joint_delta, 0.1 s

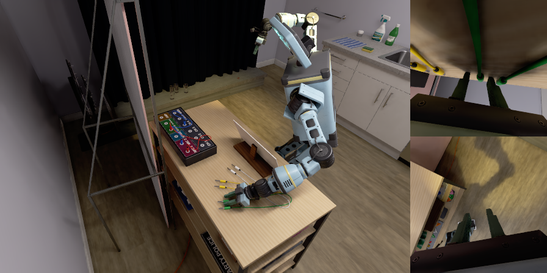R joints 15 131 20 111 -57 71 -150, 443 -371 360, 25 0 -97, 1 -100 1, 33. L joints 128 120 -134 86 143 -12 112, 289 753 15, 78 23 -59, -28 96 1, 36. Torso joints 442. Base. Camera 126 1455 1086, 28 -70 -66, -93 -37 0

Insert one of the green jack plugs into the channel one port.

L500500500500500500500464 B500500500
